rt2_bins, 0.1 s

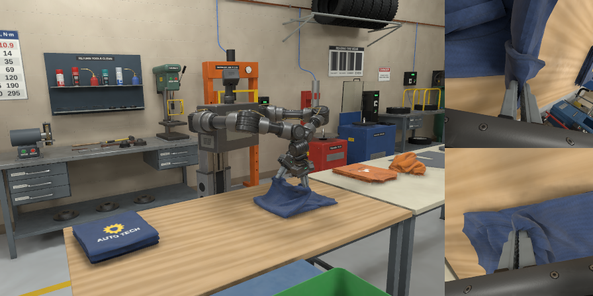R 589 -6 132, 5 24 -97, -22 -94 -25, 4. L 389 40 129, -14 -63 -76, -17 -74 65, 7. Base. Camera 1401 -1293 621, -73 66 -19, 68 74 -3

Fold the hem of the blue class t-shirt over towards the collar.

0 128 125 128 128 128 126 249 128 126 128 128 128 127 244 128 128 130
